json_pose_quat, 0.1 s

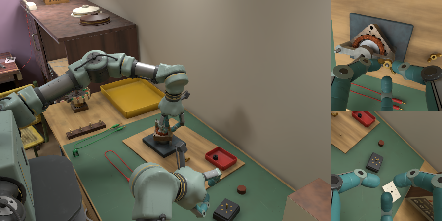R 518 -270 228, 71 34 -61, 42 -91 0, 24, tips 0 -20 133, 17 9 133, -17 10 133. L 612 175 118, -5 20 -98, 81 -57 -16, 21, tips 0 18 146, 18 -8 146, -16 -9 146. Base. Camera 201 -777 804, 34 79 -51, 91 -41 -4
{"right": {"position": [0.518, -0.270, 0.228], "rotation": [0.097, -0.877, -0.194, -0.429], "gripper": 0.024, "thumb": [0.000, -0.020, 0.133], "index": [0.017, 0.009, 0.133], "middle": [-0.017, 0.010, 0.133]}, "left": {"position": [0.612, 0.175, 0.118], "rotation": [0.102, -0.886, -0.452, -0.022], "gripper": 0.021, "thumb": [0.000, 0.018, 0.146], "index": [0.018, -0.008, 0.146], "middle": [-0.016, -0.009, 0.146]}, "base": [0.000, 0.000, 0.000]}

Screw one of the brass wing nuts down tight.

{"right": {"index": [0.018, 0.010, 0.133], "middle": [-0.018, 0.010, 0.133]}, "left": {"position": [0.614, 0.170, 0.143], "rotation": [0.095, -0.851, -0.516, -0.030], "gripper": 0.023, "thumb": [0.000, 0.012, 0.143], "index": [0.027, -0.001, 0.146]}}
